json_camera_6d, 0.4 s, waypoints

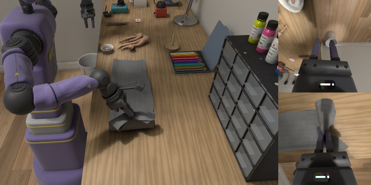R -32 69 798, 50 62 60, 5 67 -74, 7. L -279 -381 1273, 0 74 67, -100 -5 6, 27. Camera 689, 0 -74 -67
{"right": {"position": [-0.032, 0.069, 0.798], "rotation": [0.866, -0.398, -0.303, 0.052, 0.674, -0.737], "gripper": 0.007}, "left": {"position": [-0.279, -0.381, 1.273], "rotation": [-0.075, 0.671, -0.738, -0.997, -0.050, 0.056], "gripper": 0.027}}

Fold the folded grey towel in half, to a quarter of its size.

{"right": {"position": [-0.032, -0.022, 0.809], "rotation": [0.872, -0.397, -0.288, 0.059, 0.668, -0.742], "gripper": 0.005}, "left": {"position": [-0.279, -0.380, 1.273], "rotation": [-0.075, 0.667, -0.741, -0.997, -0.045, 0.061], "gripper": 0.027}}
